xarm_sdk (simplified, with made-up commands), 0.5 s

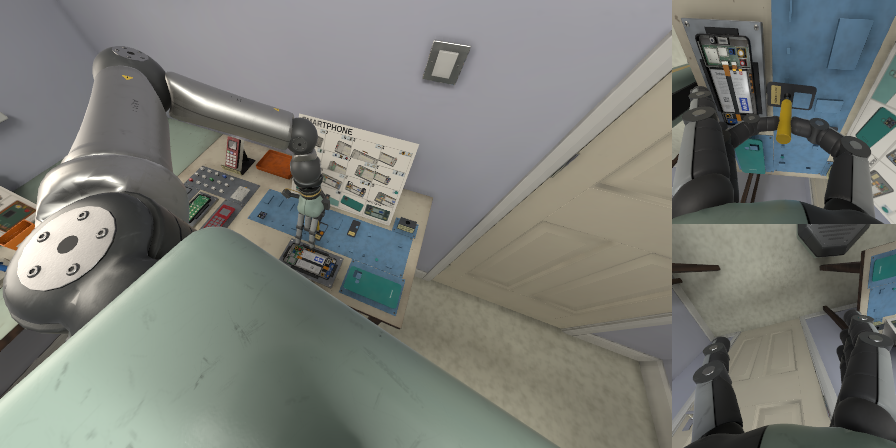R 396 -398 1216, 0 0 -100, 0 100 0, 126, tips 0 -75 145, 23 74 147, 0 74 147, -23 74 147. L 401 301 884, -4 -8 -100, 99 14 -5, 8, tips 0 14 128, 23 -86 142, 0 -11 131, -23 -78 145. Base. Head 33 58. Camera 111 38 1506, 44 29 -85, 55 -84 0
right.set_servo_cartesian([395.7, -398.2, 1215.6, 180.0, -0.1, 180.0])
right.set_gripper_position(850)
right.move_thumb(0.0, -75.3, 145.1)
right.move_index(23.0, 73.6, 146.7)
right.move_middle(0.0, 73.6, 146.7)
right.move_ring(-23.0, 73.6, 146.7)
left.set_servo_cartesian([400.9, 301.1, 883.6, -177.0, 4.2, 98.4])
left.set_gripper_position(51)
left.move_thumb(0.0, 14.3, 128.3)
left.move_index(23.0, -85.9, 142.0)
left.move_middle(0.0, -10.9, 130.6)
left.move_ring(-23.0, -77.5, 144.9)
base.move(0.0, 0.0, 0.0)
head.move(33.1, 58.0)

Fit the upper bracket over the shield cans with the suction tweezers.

right.set_servo_cartesian([395.8, -397.8, 1214.4, 180.0, -0.1, 180.0])
left.set_servo_cartesian([303.1, 331.1, 870.9, -176.8, 4.5, 100.5])
left.set_gripper_position(0)
left.move_thumb(0.0, -5.1, 113.9)
left.move_index(23.0, -89.2, 140.0)
left.move_middle(0.0, 19.7, 104.6)
left.move_ring(-23.0, -78.6, 144.9)
